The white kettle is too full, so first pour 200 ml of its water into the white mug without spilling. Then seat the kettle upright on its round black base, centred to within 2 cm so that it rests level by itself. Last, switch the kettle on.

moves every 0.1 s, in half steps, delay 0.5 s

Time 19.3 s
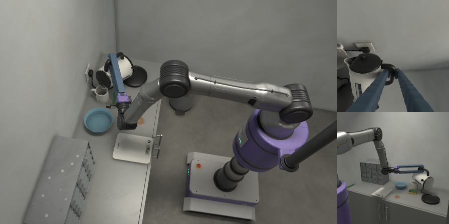C558 R453812523472495596517401500022e530719421

hold
hold
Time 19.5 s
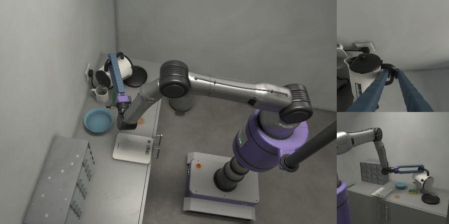C558 R453812524472495596517401500022e530719421

hold
hold
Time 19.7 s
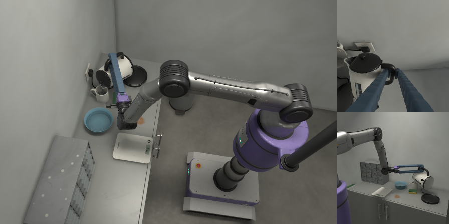C558 R453812524472495596517401500022e530719421

hold
hold
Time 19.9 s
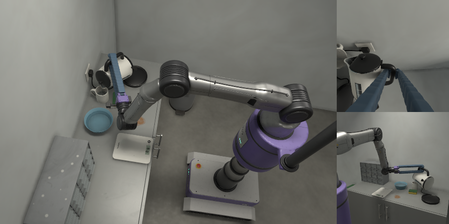C558 R453812524472495596517402500022e530719421

hold
hold
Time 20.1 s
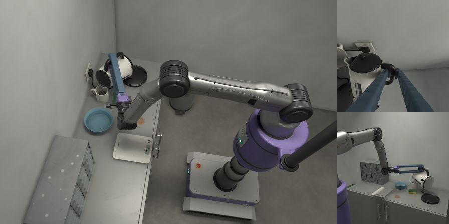C558 R453812524472495596517401500022e530719421

hold
hold
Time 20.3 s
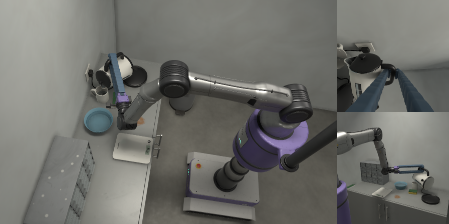C558 R453812524472495596517402500022e530719421

hold
hold
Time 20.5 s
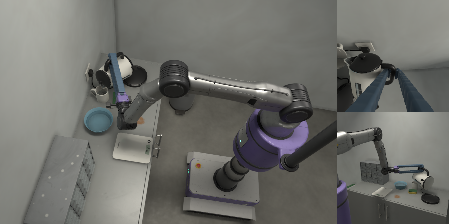C558 R453812524472495596517401500022e530719421

hold
hold
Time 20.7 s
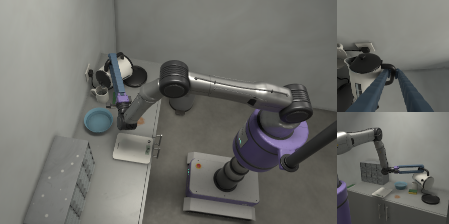C558 R453812524472495596517401500022e530719421

hold
hold
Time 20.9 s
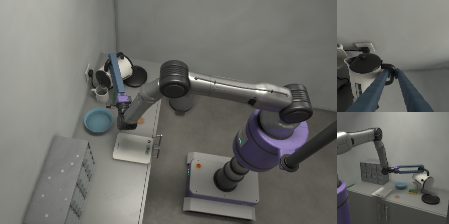C558 R453812524472495596517402500022e530719421

hold
hold
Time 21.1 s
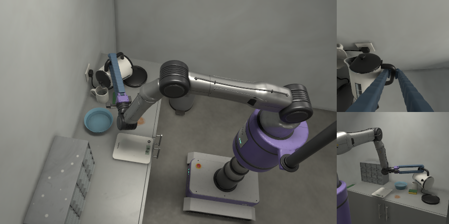C558 R453812524472495596517401500022e530719421

hold
hold
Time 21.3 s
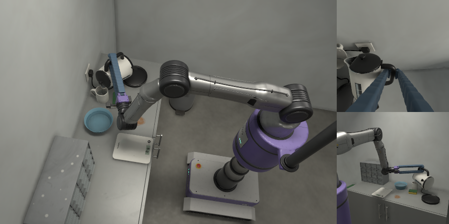C558 R453812524472495596517401500022e530719421

hold
hold
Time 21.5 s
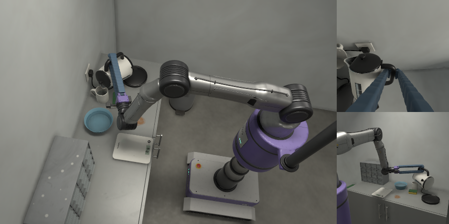C558 R453812524472495596517401500022e530719421

hold
hold
